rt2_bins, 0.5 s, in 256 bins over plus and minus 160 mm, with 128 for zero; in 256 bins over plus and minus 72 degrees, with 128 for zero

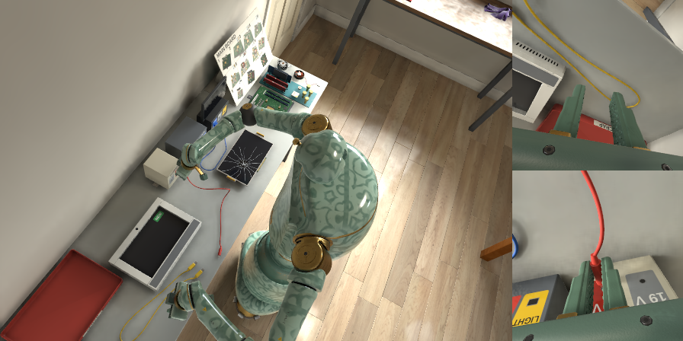R 533 -164 55, 17 -6 -98, 35 94 0, 11. L 457 382 141, 34 0 -94, 0 100 0, 29. Base. Camera 350 618 1525, -7 -51 -86, -98 -12 15

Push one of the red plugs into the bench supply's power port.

0 143 122 128 128 128 128 241 128 128 128 128 128 128 187 128 128 128
